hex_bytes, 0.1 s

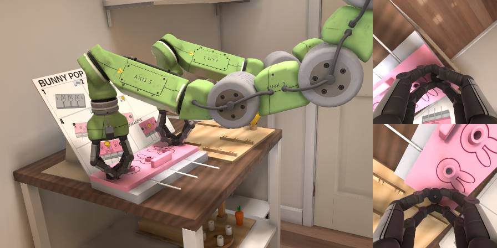R -56 348 979, 0 100 -1, -100 0 -1, 17, tips 19 -16 144, 18 17 145, -18 3 144, -18 -6 144. L -197 348 776, 0 100 0, -97 0 -24, 0, tips 20 0 139, 18 -6 143, -18 -2 143, -18 6 146. Base. Camera 396, -2 30 95, 100 7 0

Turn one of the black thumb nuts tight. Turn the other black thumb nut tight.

7F3802800800800800E378007B381A80088883480089084180077883C8088018077F480C7F4FFF8078F38568006D98968006B989F80094D8AB800800800
